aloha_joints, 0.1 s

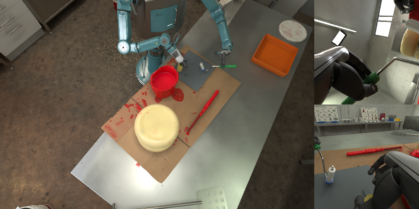R joints 45 20 -59 115 17 -71 89, 464 48 126, 7 62 -78, 100 -8 2, 36, tips 15 11 112, 15 82 114, 6 43 74. L joints 24 44 -29 73 0 45 23, 582 280 135, 87 -41 -26, -1 52 -85, 16, tips 15 -29 124, 20 -60 125, 5 -60 125. Torso joints 368. Base. Camera 1071 -425 1160, -33 15 -93, 34 94 4
[0.426, 0.768, -0.504, 1.277, -0.006, 0.793, 0.393, 0.17, 0.015, -0.029, 0.124, 0.020, -0.060, 0.125, 0.005, -0.060, 0.125, 0.780, 0.355, -1.037, 2.011, 0.297, -1.232, 1.560, 0.38, 0.015, 0.011, 0.112, 0.015, 0.082, 0.114, 0.006, 0.043, 0.074, 0.368, 0.000, 0.000, 0.000]

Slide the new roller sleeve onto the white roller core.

[0.426, 0.770, -0.503, 1.280, -0.006, 0.791, 0.393, 0.01, 0.016, -0.051, 0.116, 0.020, -0.047, 0.120, 0.005, -0.053, 0.122, 0.840, 0.430, -1.048, 2.071, 0.421, -1.331, 1.471, 0.38, 0.015, 0.011, 0.112, 0.015, 0.082, 0.114, 0.006, 0.043, 0.074, 0.368, 0.000, 0.000, 0.000]
